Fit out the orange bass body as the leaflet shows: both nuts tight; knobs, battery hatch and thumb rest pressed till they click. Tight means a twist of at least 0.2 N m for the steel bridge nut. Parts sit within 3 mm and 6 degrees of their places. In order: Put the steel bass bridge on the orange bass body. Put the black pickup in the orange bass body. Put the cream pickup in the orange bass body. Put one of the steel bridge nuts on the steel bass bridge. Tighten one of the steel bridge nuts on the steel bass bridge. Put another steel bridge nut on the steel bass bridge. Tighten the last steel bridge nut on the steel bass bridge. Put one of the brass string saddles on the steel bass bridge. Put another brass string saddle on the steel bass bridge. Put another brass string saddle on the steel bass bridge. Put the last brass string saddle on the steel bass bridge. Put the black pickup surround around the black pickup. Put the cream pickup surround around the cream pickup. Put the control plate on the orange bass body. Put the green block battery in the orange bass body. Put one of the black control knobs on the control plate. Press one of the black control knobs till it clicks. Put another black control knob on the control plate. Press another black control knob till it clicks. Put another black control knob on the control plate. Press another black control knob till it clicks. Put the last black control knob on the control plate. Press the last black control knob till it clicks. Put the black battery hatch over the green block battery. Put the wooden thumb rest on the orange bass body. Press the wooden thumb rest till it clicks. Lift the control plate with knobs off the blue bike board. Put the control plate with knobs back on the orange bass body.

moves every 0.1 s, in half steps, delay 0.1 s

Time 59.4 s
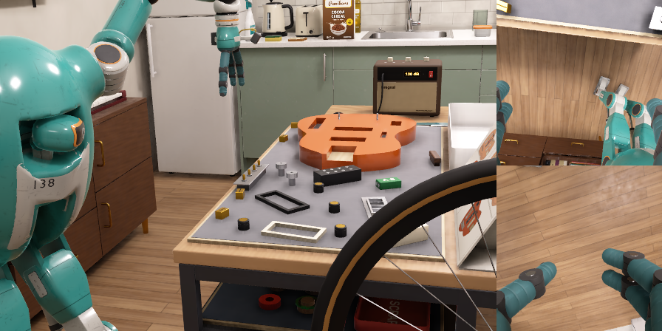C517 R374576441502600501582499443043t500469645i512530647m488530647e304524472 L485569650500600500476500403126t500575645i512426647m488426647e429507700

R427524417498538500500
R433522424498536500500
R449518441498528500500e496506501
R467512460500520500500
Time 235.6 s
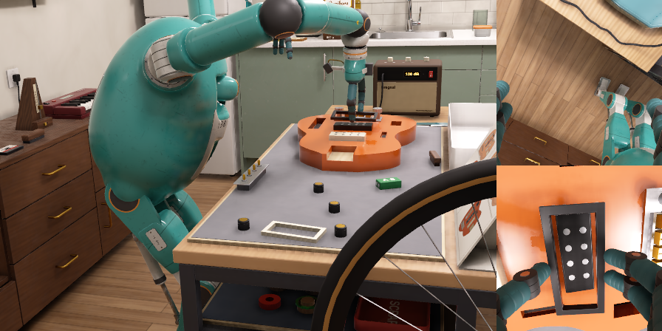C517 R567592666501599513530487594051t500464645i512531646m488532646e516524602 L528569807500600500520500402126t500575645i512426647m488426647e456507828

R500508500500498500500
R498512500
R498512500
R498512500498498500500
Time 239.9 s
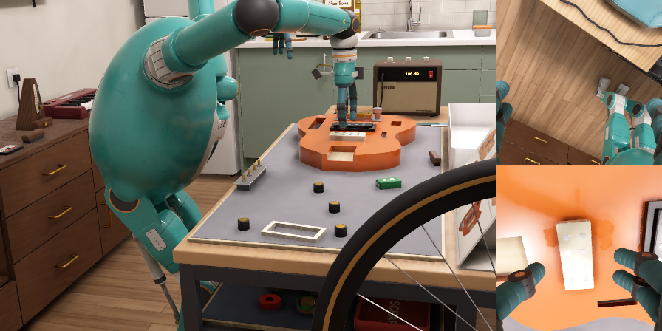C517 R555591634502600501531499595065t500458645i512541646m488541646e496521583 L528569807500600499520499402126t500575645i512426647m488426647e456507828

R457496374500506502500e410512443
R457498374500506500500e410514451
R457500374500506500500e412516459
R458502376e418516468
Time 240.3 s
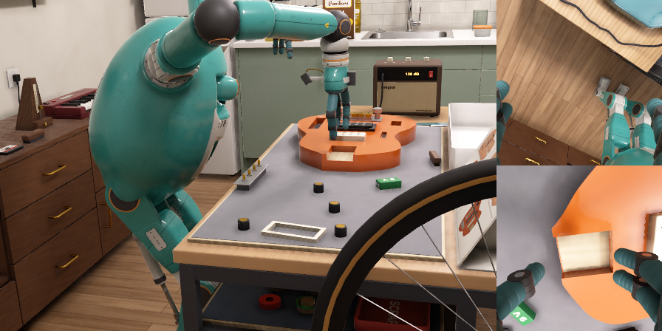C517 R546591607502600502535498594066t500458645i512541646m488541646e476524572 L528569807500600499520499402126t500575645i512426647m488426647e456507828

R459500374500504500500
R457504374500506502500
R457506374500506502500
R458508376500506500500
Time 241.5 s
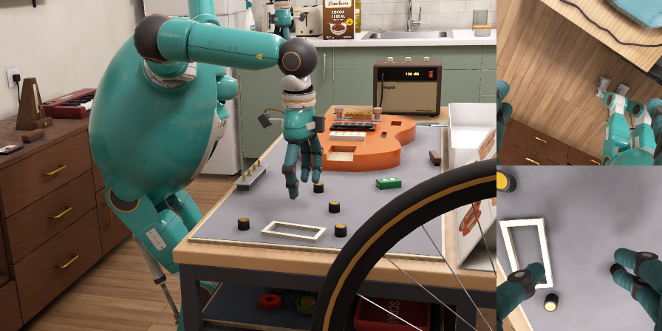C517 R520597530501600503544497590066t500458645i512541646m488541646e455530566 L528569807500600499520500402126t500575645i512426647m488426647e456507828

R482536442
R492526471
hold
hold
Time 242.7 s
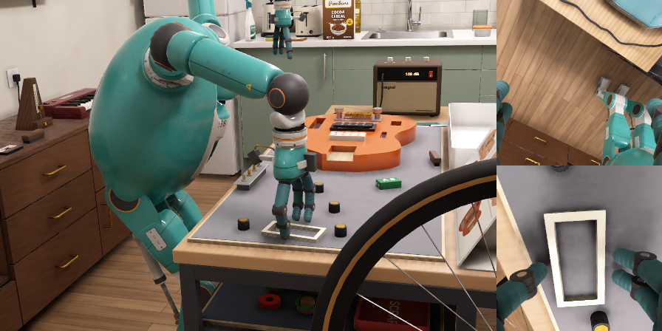C517 R515611517501600502544498590061t500461645i512539647m488539647e462534566 L528569807500600500520500402126t500575645i512426647m488426647e456507828

Rt500504500i500495500m500495500
R500510500502500500500t500505500
Ri500495500m500495500
Rt500505500i500495500m500495500
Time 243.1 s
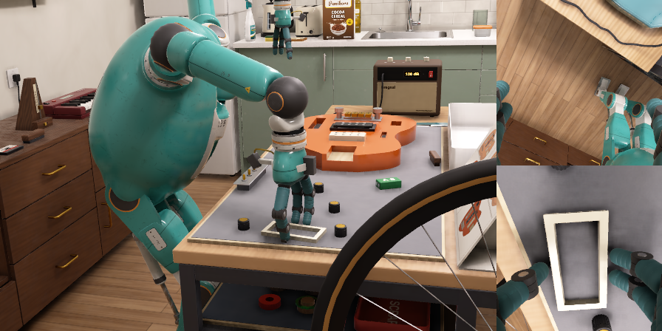C517 R515611516501600501544498590055t500463645i512535646m488535646e461534566 L528569807500600499520500402126t500575645i512426647m488426647e456507828

R503508504i500495500m500495500
Rt500500501i500495500m500495500
Rt500502500i500499500m500499500
Rt500506499i500498499m500498499
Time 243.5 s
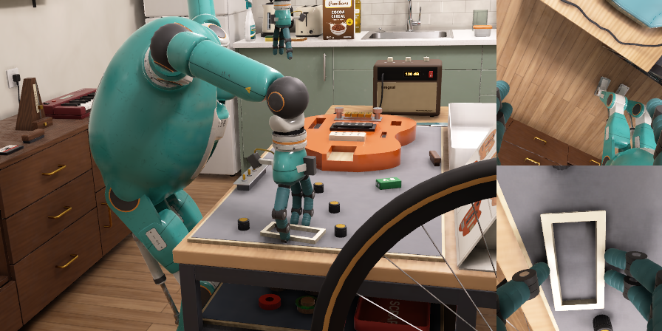C517 R515611517501600501544498590052t500462645i512532647m488532647e462534566 L528569807500600499520499402126t500575645i512426647m488426647e456507828

Rt500509499i500497499m500497499
hold
Ri500496499m500496499
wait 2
R503504504i500496500m500496500
R503500504
hold
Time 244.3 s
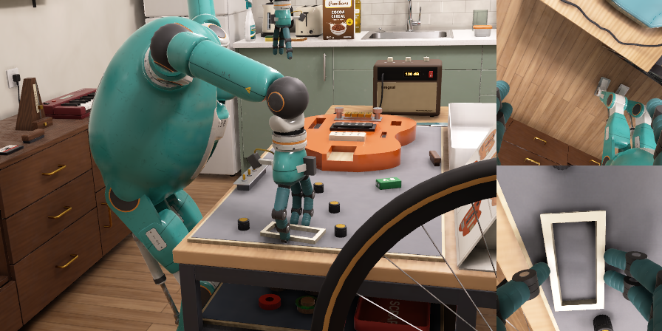C517 R515611516501600502544498590051t500463645i512531646m488531646e462534566 L528569807500600500520500402126t500575645i512426647m488426647e456507828

R501498504
R500498502
R500496502t500508499i500495499m500495499
R505484513
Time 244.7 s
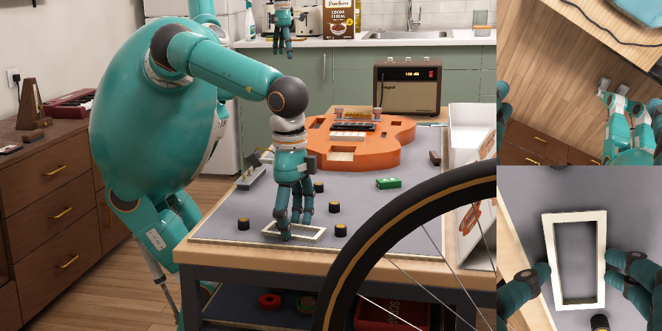C517 R515610517502600503544497590050t500464645i512532647m488532647e461534566 L528569807500600500520500402126t500575645i512426647m488426647e456507828

R510472531
R523464563500498500500
R534464593502496500500
R541466610504496499500
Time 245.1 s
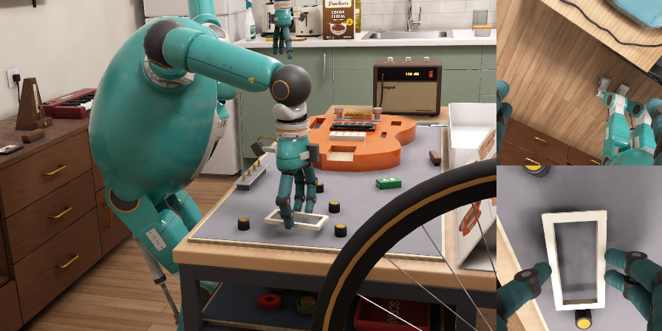C517 R519604527502600503543497590050t500464645i512532647m488532647e456531566 L528569807500600500520500402126t500575645i512426647m488426647e456507828

R545470615504496501500
R545472619506494501500
R546476621506492499500
R545478619506492499500
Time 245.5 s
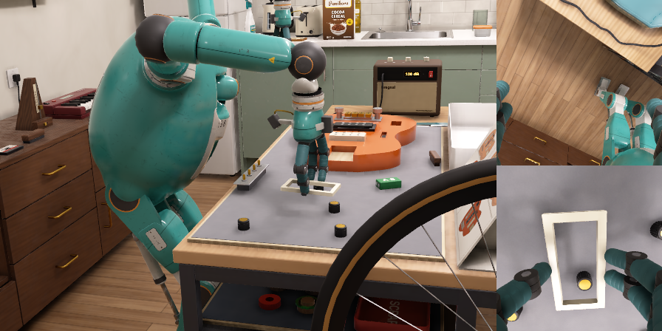C517 R528598552502600506540494592050t500464645i512532647m488532647e455529566 L528569807500600500520500402126t500575645i512426647m488426647e456507828

R545478619506494501500
R545480619506494501500
R546482621506492501500e549494508
R545484619508492500500e556488513
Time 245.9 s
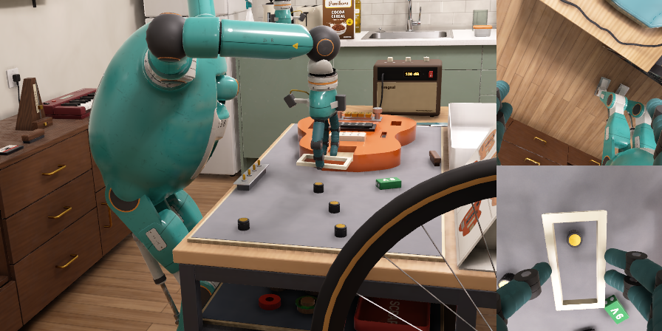C517 R538594578501600509535491593050t500464645i512532647m488532647e464529567 L528569807500600500520500402126t500575645i512426647m488426647e456507828

R546484621506494499500
R544488622506494499500
R544488622506494499500
R543490620506494501500
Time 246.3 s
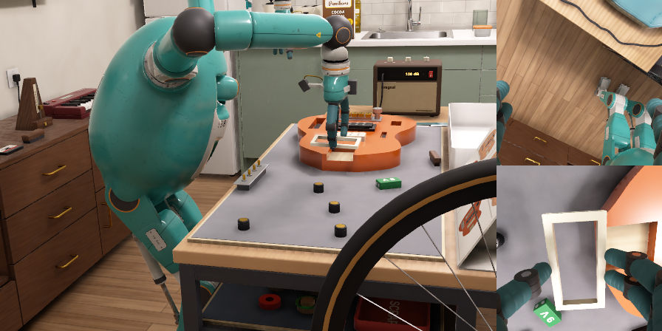C517 R548591604501599513530487594050t500465645i512532647m488532647e478527571 L528569807500600500520500402126t500575645i512426647m488426647e456507828

R542494622e579494537
R539500619502498500500e576488543
R533504610502498500500
R521512581
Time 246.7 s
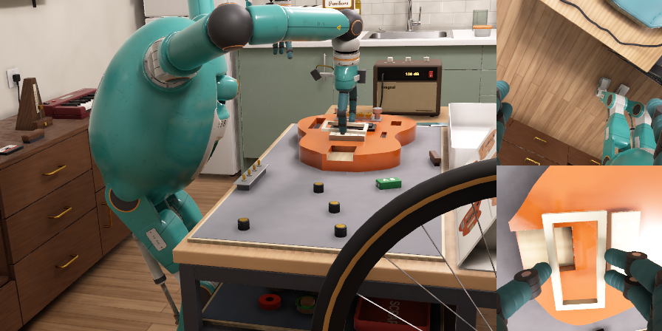C517 R556590630500599515528485595050t500465645i512532647m488532647e495525581 L528569807500600500520500402126t500575645i512426647m488426647e456507828

R511518551
R503514524
hold
hold
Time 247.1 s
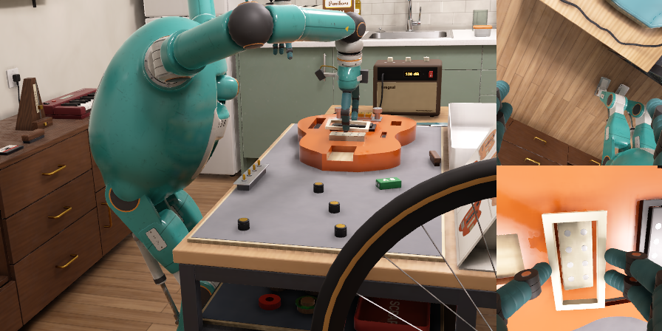C517 R558592640500599516528485595050t500465645i512532647m488532647e500526584 L528569807500600500520500402126t500575645i512426647m488426647e456507828

hold
R500502498
R500506498
R502510498
R502512498498500502500
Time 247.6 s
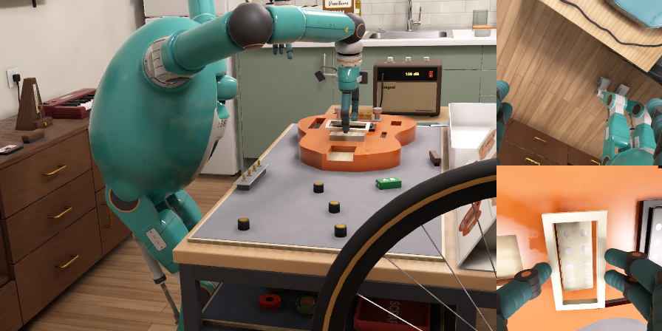C517 R558593639500599516527484595050t500465645i512532647m488532647e500527583 L528569807500600500520500402126t500575645i512426647m488426647e456507828

R502512498
R500510500
R498508502
hold
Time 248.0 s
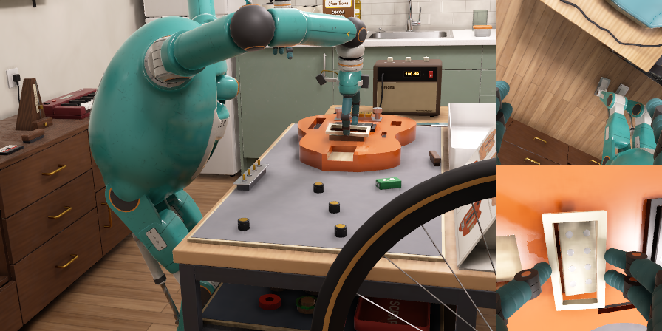C517 R559596639499599515528485595050t500465645i512532647m488532647e501528584 L528569807500600500520500402126t500575645i512426647m488426647e456507828

R497504505
R497506505496500499500
R499508504489500498500
R501510504485500499500
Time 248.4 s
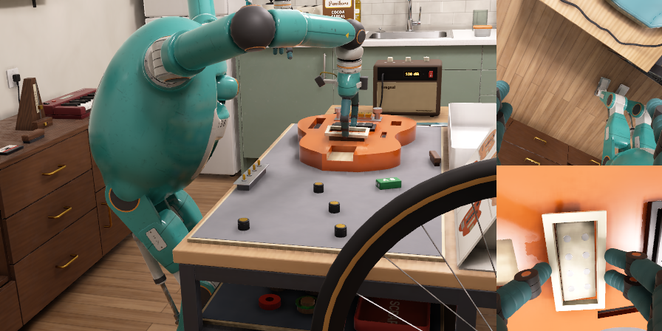C517 R558597640500599513528487595050t500465645i512532647m488532647e502528584 L528569807500600500520500402126t500575645i512426647m488426647e456507828

R501510504485500499500
R500510502489500498500
R500512500493500497500
R500510500496500499500
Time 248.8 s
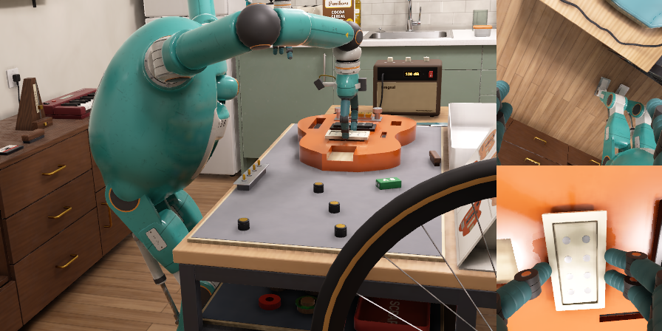C517 R558599640501600504527496596050t500465645i512532647m488532647e504527587 L528569807500600500520500402126t500575645i512426647m488426647e456507828

R500504500
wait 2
Rt500505499i500496499m500496499
Rt500502500i500499500m500499500
Rt500499500i500501500m500501500
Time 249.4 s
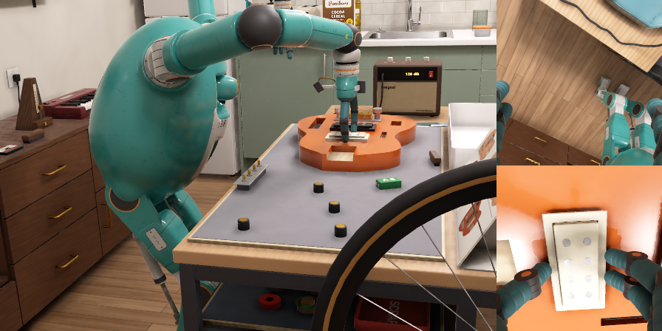C517 R558600640501600503527497596051t500464645i512533647m488533647e504528587 L528569807500600500520500402126t500575645i512426647m488426647e456507828

Rt500498500i500502500m500502500
Rt500496500i500504500m500503500
Rt500496500i500505500m500505500
Rt500497500i500505500m500505500
Rt500499500
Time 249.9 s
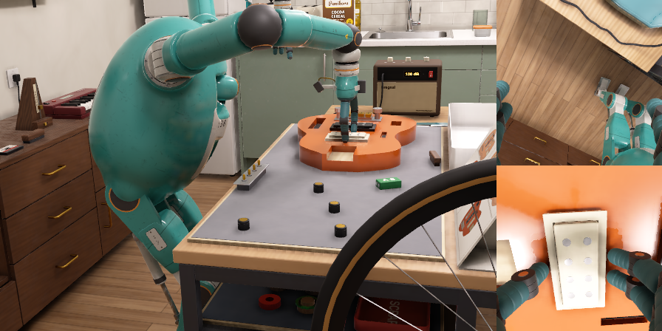C517 R558600640501600503527497596059t500460645i512537647m488536647e504528587 L528569807500600500520500402126t500575645i512426647m488426647e456507828

hold
R500498500
hold
hold
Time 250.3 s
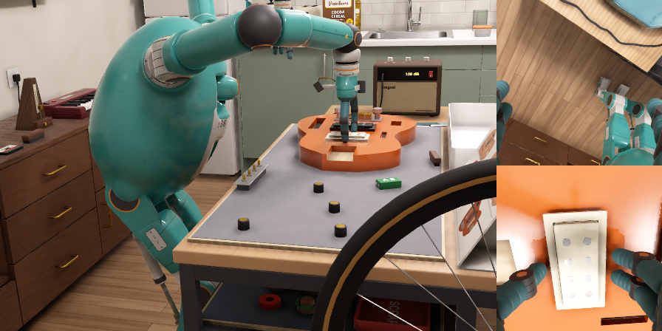C517 R558600640501600503527497596062t500460645i512539647m488539647e504527587 L528569807500600500520500402126t500575645i512426647m488426647e456507828

R500496500t500498500i500502500m500502500
R495480497e496486501
R486464491500504500500t500505500i500495500m500495500e482480493
R457460470500518500500t500505500i500495500m500495500e453478471
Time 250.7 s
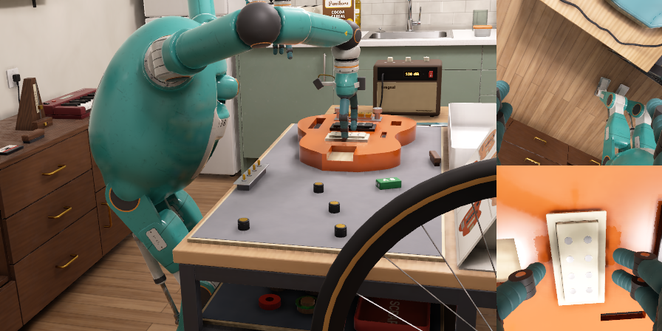C517 R557595639502600503529497596063t500459645i512540647m488539647e502525586 L528569807500600500520500402126t500575645i512426647m488426647e456507828

R428470448500538502500t500505500i500495500m500495500e424484450
R413476434502564500500t500501500i500499500m500499500e402486443
R408488433502582500500t500504500i500497500m500497500
R409496435502588500500i500497500m500497500
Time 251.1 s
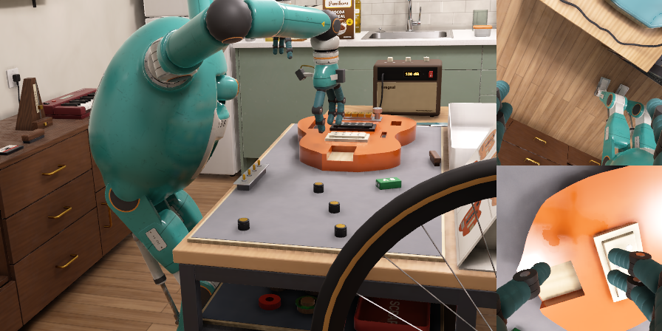C517 R540590627503600503566496575054t500464646i512535647m488535647e483522575 L528569807500600499520500402126t500575645i512426647m488426647e456507828

R411500437502590500500
R411504437502592500500t500501500i500499500m500499500
R411506435500592500500i500499500m500499500
R408510433500588500500
